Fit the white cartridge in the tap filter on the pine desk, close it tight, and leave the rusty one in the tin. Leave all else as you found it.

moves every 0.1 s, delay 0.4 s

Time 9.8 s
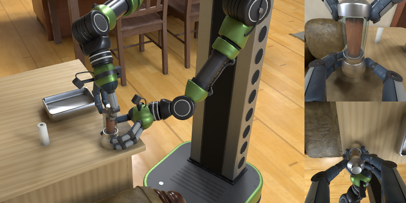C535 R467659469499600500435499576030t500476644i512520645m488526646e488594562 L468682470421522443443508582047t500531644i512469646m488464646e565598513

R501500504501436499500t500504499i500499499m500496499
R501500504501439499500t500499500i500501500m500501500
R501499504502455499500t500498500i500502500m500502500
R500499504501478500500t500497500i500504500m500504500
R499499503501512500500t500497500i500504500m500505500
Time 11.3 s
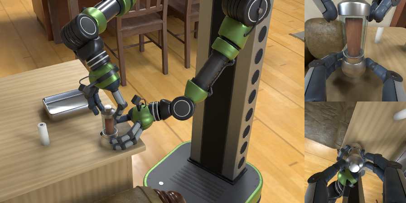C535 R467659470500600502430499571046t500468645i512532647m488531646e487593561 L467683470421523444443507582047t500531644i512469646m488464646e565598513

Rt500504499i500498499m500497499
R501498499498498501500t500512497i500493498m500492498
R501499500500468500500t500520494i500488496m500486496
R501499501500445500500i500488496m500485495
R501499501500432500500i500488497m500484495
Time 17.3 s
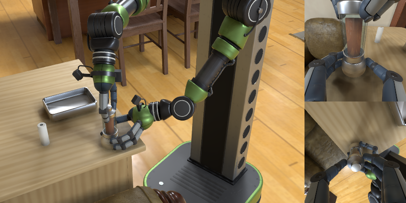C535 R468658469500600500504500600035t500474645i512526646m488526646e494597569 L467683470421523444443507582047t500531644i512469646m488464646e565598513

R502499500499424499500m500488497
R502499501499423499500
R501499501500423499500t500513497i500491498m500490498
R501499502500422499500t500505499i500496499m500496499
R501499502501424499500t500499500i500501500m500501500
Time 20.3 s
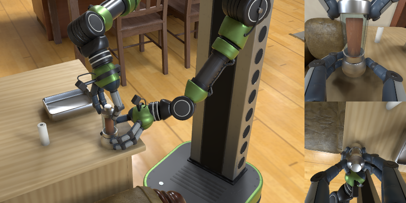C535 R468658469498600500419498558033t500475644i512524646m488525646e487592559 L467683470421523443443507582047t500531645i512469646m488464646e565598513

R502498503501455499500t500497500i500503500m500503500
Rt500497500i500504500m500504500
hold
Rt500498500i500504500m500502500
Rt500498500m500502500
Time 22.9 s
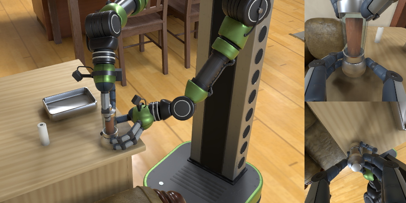C535 R468658469500600501482499598033t500475645i512525646m488526647e492596567 L467683470421523444443507582047t500531645i512469646m488464646e565598513

R501499501500423498500t500511497i500491498m500491498
R501499501500423499500t500504499i500497499m500497499
R501499502501426499500t500499500i500501500m500501500
R502499502501446499500t500498500i500502500m500502500
R502499502501472499500t500497500i500504500m500504500
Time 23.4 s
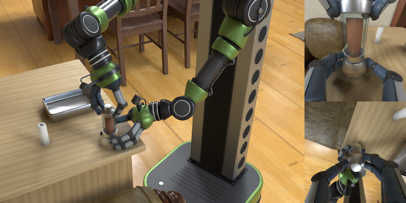C535 R468658469498600500407499538033t500475645i512524646m488525646e484589554 L467683470421523443443507582047t500532645i512470646m488465645e565598513

R501499502501509499500t500496500i500505500m500504500
R501498502501540499500m500504500
R500499502501562500500i500503500
R500498501500572499500t500498500
R501498500500575499500
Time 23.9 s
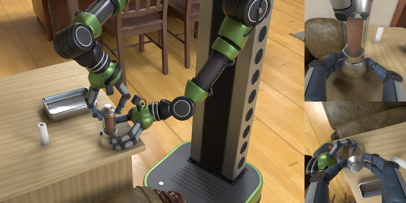C535 R468658469500600499406500465039t500472645i512527646m488528647e481582543 L467683470421523443443507582047t500532645i512470646m488465645e565598513

R501498500499576499500t500499501
R501499500499577499500
R501499500499576500500t500503500i500496500m500496500
R501499500498574500500t500505500i500495500m500495500
R501498499498571500500t500505500
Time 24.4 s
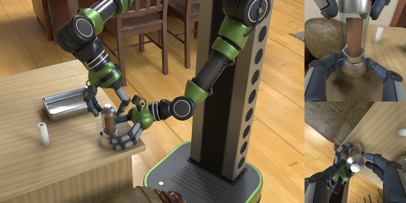C535 R467658469499600501411499546046t500468645i512531646m488531647e486591558 L467683470421523443443507582047t500532645i512470646m488465645e565598513

R501498498497554501500t500505500i500495500m500495500
R501498498497531501500t500502500i500499500m500498500
R501498499498497501500t500507498i500495499m500495499
R501499501499468501500t500512496i500490497m500490497
R501499501500445500500t500514495i500488496m500487496
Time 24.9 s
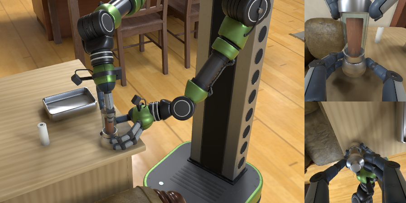C535 R467658470501600502492498600038t500472646i512527646m488527646e493597569 L467683470421523444443507582047t500532645i512470646m488465645e565598513

R501499501500433500500t500515495i500487496m500486496
R501499500499426500500
R502499500499424499500i500488497
R502498501499423499500
R502498501500423498500t500514496m500488497
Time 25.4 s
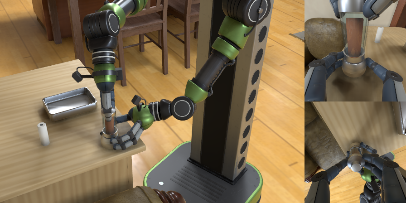C535 R468658469500600501472499596033t500475644i512525646m488525646e491596566 L467683470421523444443507582047t500532645i512470646m488465645e565598513

R501498501500423499500t500507499i500494499m500494499
R501498502500423499500t500499500i500501500m500501500
R501498502501437499500t500498500i500502500m500502500
R502499502501460498500t500498500i500503500m500503500
R501499502502495499500t500497500i500504500m500504500
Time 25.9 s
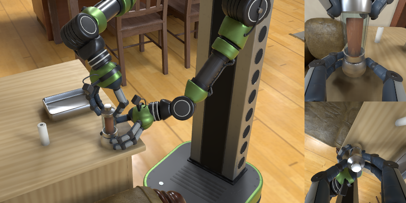C535 R468658469499600500403499526032t500475644i512524646m488525646e483588551 L467683470421523443443507582047t500532645i512470646m488465645e565598513

R501499502501529500500
R500499501501555500500i500503500
R501499501500568499500t500498500i500502500
R501498501500574499500t500498500i500502500m500501500
R501498501499576499500t500498500
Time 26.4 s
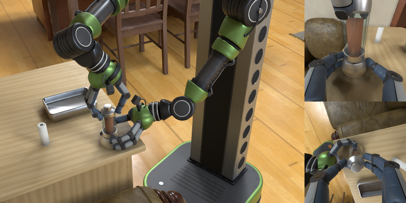C535 R468658469500600499405500469040t500471645i512528646m488529646e481582544 L467683470421523443443507582047t500532645i512470646m488465645e565598513

R501498500499577499500m500501500
R501499500499577499500m500499500
R501498500498575500500t500504500i500496500m500495500
R501499500498573500500
R501498499497561501500i500496500m500495500
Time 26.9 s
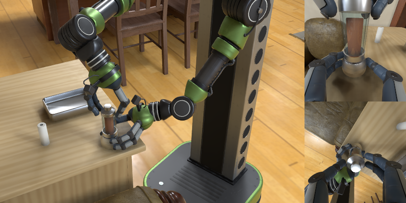C535 R467658469499600501418499557045t500469645i512531646m488531646e487593560 L467683470421523444443507582047t500532645i512470646m488465645e565598513

R501498498497540501500t500504500i500496500m500496500
R501498498498521501500t500500501i500500501m500499500
Rt500505499i500496499m500495499
R500499500t500510497i500492498m500491498
Rt500513496i500490497m500489497
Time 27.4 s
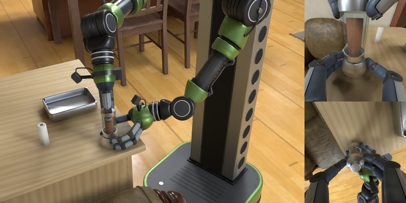C535 R467658469501600501499499600038t500472645i512527646m488526646e493597569 L467683470421523444443507582047t500532645i512470646m488465645e565598513

Rt500509497i500492498m500491497
R501499501500490500500i500491498m500490497
R501499501500470500500t500509498m500490498
R501499501500451500500
R501499501500436500500
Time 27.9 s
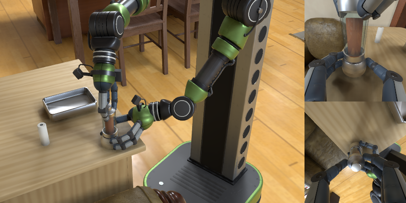C535 R467658469500600500511500599033t500475644i512525646m488526646e494597570 L467683470421523444443507582047t500532645i512470646m488465645e565598513

R501499500499429500500t500510497
R501499500499425499500t500512497i500491498m500489497
R501499500499423499500t500514496i500490498m500488497
R501499501499423499500t500515495i500489497m500487496
R501499501499423499500t500510497i500493498m500492498
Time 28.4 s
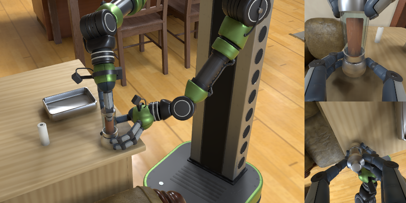C535 R468658469500600501461499592033t500475645i512525646m488525647e490595565 L467683470421523443443507582047t500532645i512470646m488465645e565598513

R501499501500423499500t500502500i500498500m500498500
R501499502501430499500t500499500i500501500m500501500
R501499502501451499500t500498500i500503500m500503500
R501499502502479499500t500497500i500504500m500504500
R500499502501516500500t500496500i500505500m500504500
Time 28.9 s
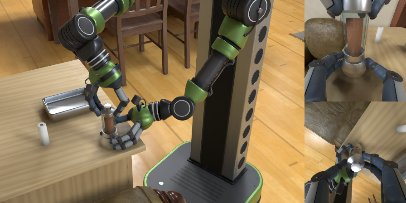C535 R468658469499600499401499514033t500475644i512525646m488525646e483586549 L467683470421523443443507582047t500532645i512470646m488465645e565598513

R500499501501545500500
R500499502501565500500m500503500
R500499501500573499500i500502500
R501499501500576499500t500499501
R501499500499576499500
